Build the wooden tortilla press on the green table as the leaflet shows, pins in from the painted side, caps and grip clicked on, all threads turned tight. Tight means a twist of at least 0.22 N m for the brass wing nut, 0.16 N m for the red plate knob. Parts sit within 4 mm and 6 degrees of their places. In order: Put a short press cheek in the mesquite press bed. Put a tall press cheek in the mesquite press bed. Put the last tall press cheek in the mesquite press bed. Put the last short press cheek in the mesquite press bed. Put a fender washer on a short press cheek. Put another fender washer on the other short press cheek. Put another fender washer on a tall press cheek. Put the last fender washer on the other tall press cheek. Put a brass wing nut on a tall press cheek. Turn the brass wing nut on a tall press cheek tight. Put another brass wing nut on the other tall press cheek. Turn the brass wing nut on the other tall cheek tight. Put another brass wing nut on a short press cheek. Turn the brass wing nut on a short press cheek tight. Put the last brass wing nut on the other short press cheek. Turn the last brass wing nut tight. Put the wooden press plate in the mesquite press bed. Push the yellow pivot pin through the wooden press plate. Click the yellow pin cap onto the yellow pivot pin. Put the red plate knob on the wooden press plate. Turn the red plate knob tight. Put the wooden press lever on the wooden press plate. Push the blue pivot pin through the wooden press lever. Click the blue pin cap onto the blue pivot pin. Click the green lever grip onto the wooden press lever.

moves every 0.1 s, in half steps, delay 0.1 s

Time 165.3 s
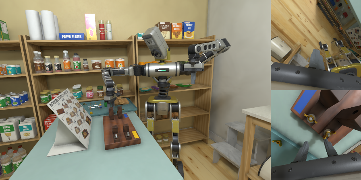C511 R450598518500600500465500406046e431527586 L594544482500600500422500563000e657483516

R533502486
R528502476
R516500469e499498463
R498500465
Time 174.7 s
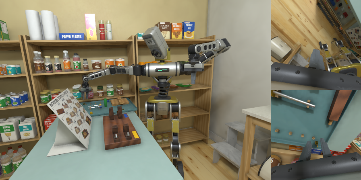C511 R365593604483597515431499428028e441523620 L594544482500600500422500563000e657483516

R459530544503494503500
R479538519
R492530504
hold
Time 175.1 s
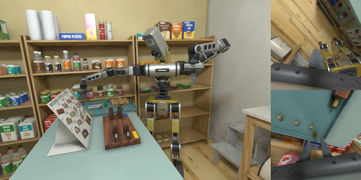C511 R357599614481597517434500425028e437528611 L594544482500600500422500563000e657483517

hold
hold
R502514501
R503530503502502501500
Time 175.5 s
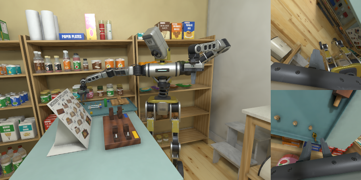C511 R356600614481597517434500425028e436528610 L594544482500600500422500563000e657483516

R504536501
R503536500
R500532500
R498526499
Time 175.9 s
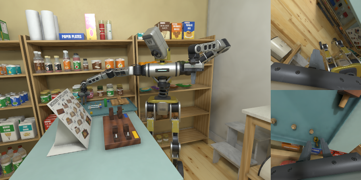C511 R357607615480596518433500426028e436531609 L594544482500600500422500563000e657483516

R500514500e499514494
hold
R500502500
hold
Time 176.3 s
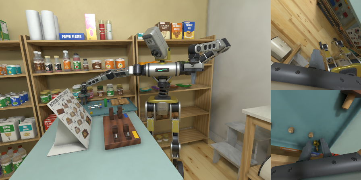C511 R357611614480596517433500425028e436533607 L594544482500600500422500563000e657483516

R498500499500500500472
hold
hold
hold
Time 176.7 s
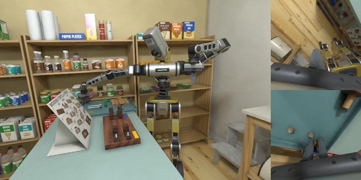C511 R357611614480596518433500425015e435534606 L594544482500600500422500563000e657483516

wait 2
R502474501
R502448501
R502426501
R501412498
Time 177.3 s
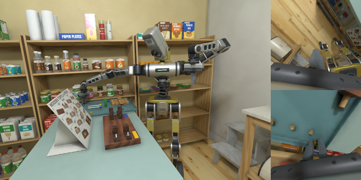C511 R357606615480596518433500425015e436530609 L594544482500600500422500563000e657483516

R503400497e513470534
R506396492
R519406477
R539436450
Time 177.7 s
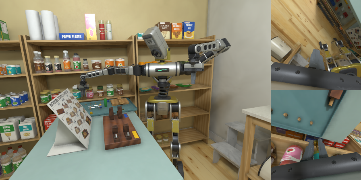C511 R357585613480596517433500425015e439523616 L594544482500600500422500563000e657483516

R557468425
R566490414
R569498411e510500516
R571502411
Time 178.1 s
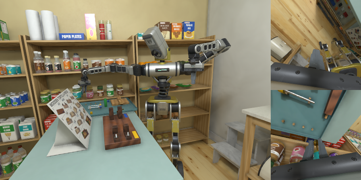C511 R368576600480596518433500425015e443517623 L594544482500600500422500563000e657483516

R570502410
R570504410
R570504410
R569502411
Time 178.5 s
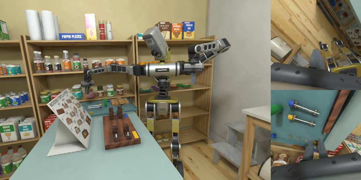C511 R382576581480596518433500425015e443517623 L594544482500600500422500563000e657483516

R570500413e483510473
R569500411e480512465
R569500411e476516457
R567502413
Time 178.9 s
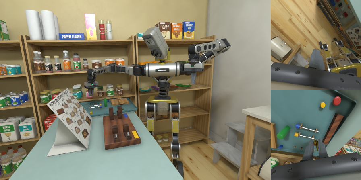C511 R397576562480596518433500425015e440518617 L594544482500600500422500563000e657483516

R561500421
R548502439
R532500459
R515500482
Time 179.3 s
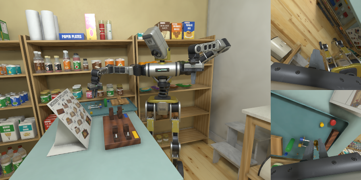C511 R409576545480596518433500425015e435521606 L594544482500600500422500563000e657483516

hold
hold
hold
B500500506
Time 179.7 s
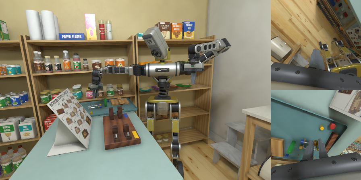C511 R411576543480596518433500425015e434521604 L594544482500600500422500563000e657483516

B500500519
R501500498 B500500535
L503500500 B500500550
R501500496 B500500561
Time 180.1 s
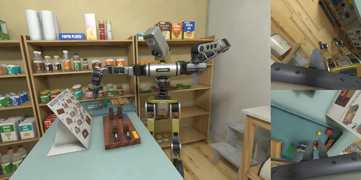C511 R415576532479597516439500421015e433521598 L601544484500600500418500557000e660483521

B500500568
L501500501 B500500571
B500500570
B500500565
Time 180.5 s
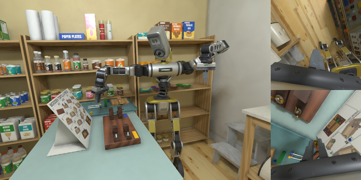C511 R428576503476596512456500410015e433521572 L621544494500600500408500539000e671483542

B500500556
B500500545
R498500501 L499500498 B500500530
B500500514
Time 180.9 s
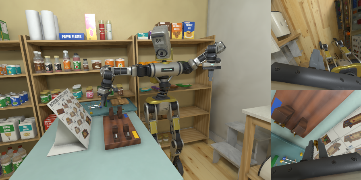C511 R443576483475596508470500404015e437521550 L634544505500600500403500524000e677483561

R497500504 L496500497 B505500503
B514500499
B526500500
B538500501
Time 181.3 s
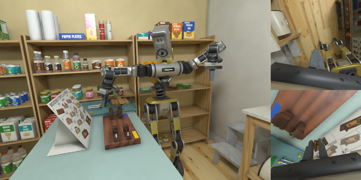C511 R444576479475597507472500404015e438521545 L635543502500600500403500523000e677483561

B548500501
B556500500
B561500500
B565500500
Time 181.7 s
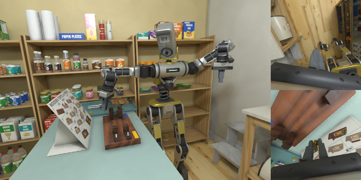C511 R450576458475596507472500404015e443521527 L641544481500600500403500523000e682483543

B566500500
B566500500
B563500500
B557500501
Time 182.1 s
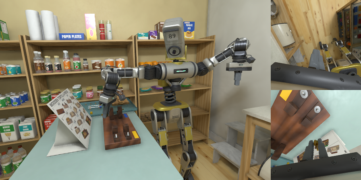C511 R457576431475596508472500404015e451521499 L649544454500600500403500523000e690483516

B549500501
B540500500
B530500500
B519500500
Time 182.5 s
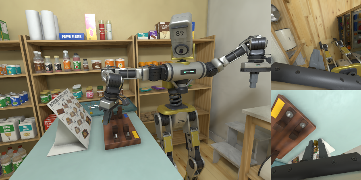C511 R463576411475596508472500404015e456521478 L654544434500600500403500523000e695483495

B507500499
B500500494
B499500484
B500500473
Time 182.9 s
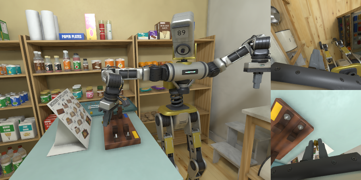C511 R462576410475596508471500404015e457521474 L654544431500600500403500524000e696483489

R499502498 B501500462
R498500501 B501500452
L498500501 B500500443
R498500501 B500500436
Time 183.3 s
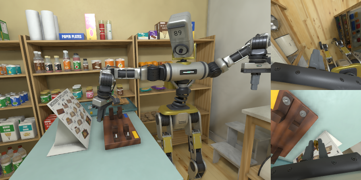C511 R451576425476596511459500409015e454521488 L644544423500600500407500536000e693483477

R498500501 B500500430
B500500425
B500500422
R500500503 B500500420
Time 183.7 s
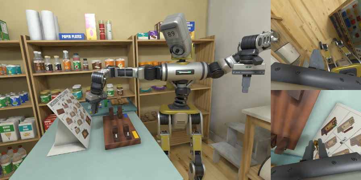C511 R436576455479596516441500419015e452521515 L623544412500600500416500555000e684483455

L499500499 B500500419
B500500420
B500500423
B500500428
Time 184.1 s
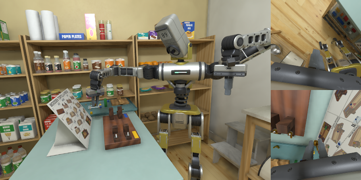C511 R427576491483597520424500436015e457521546 L598544405500600500432500573000e668483432

L502500501 B500500433
R501500498 B500500440
B500500449
B500500458
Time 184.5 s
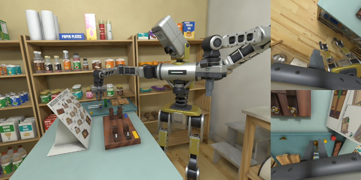C511 R426576521487597523413500451015e467521570 L578544403500600500447500585000e650483417

R501498498 B500500468
L503500499 B500500478
R499500498 B500500489
R499500496
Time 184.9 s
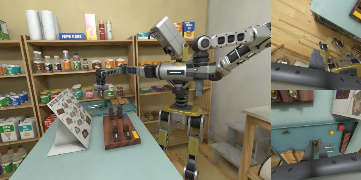C511 R427576535489596524409500459015e473521581 L569544404500600500454500589000e641483410

L502500501
R500500500
hold
hold
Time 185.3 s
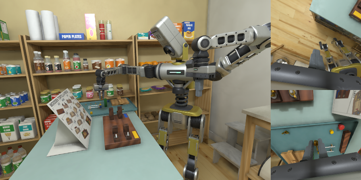C511 R427576534489596524409500459015e473521581 L569544404500600500454500589000e641483410

hold
R517500469499482496500
R537500436496462493500
R553500407494446490500
R562500391493438488500
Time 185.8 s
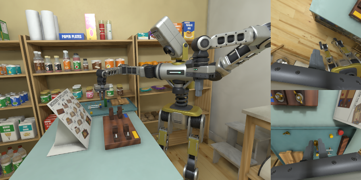C511 R431576528489597521415502447015e472522579 L569544404500600500454500589000e641483410

R566502383493432490500
R566502382492430492500
R568500382494430492500
R568500382493432494500
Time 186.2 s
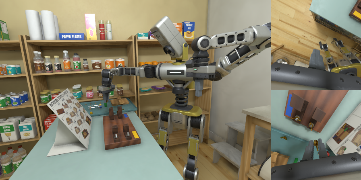C511 R444576504488599511450503414015e464524569 L569544404500600500454500589000e641483410

R566500382492432498500e466512414
R566500383492430500500
R566498383494430500500
R566500382493430502500
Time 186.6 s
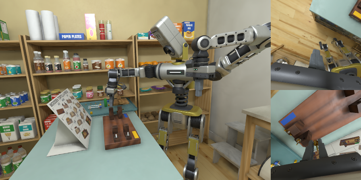C511 R459576479487599500499500400015e457527550 L569544404500600500454500589000e641483410

R566500382493430504500
R568500384494432507500
R568500384493432509500e510500389
R565504385493432510500
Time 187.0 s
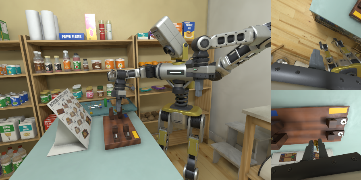C511 R473576454487599490549497413015e455531526 L569544404500600500454500589000e641483410

R556518397493440510500
R546534417493452509500
R530552444496468507500
R517562469496482505500
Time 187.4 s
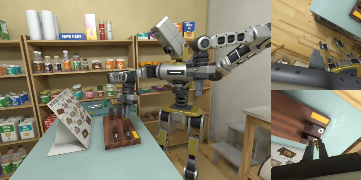C511 R485580432487597480582499442015e459532507 L569544404500600500454500589000e641483410

R508562488498492501500
R501552496
R498530499
R499512502
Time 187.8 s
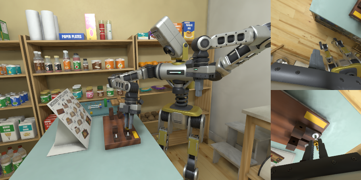C511 R488592427487597477587500450015e461538504 L569544404500600500454500589000e641483410

hold
hold
hold
R500500500500502500500
R501504498
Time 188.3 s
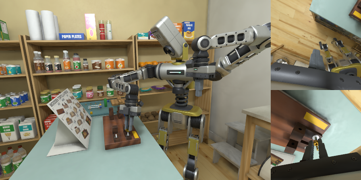C511 R487594427487597477586500450015e461538504 L569544404500600500454500589000e641483410

R501508498
R500510500
R500510500
R500510500
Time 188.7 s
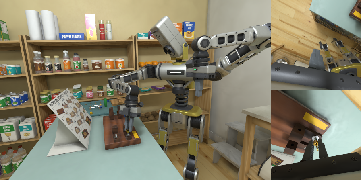C511 R488595427487597477586500449015e462539504 L569544404500600500454500589000e641483410

R500510500
R499510502
R499508502
R500508500
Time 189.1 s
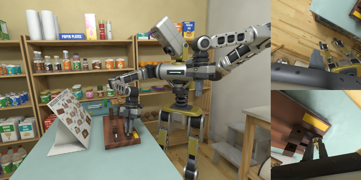C511 R488597427487597477586500449015e462540504 L569544404500600500454500589000e641483410

R500506500
hold
R500500500
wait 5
R500500500500500500531
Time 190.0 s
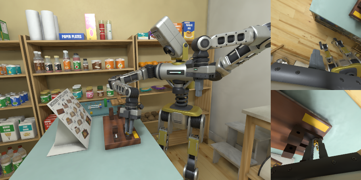C511 R487598427487597477586500449015e462540504 L569544404500600500454500589000e641483410

hold
hold
hold
R498500499505500497500
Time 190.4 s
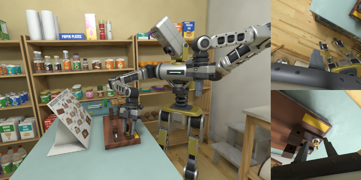C511 R487598427487597477586500449046e462540504 L569544404500600500454500589000e641483410

R499498498517500490500
R497496495527500485500
R497496495530500481500
R503496497525500484500
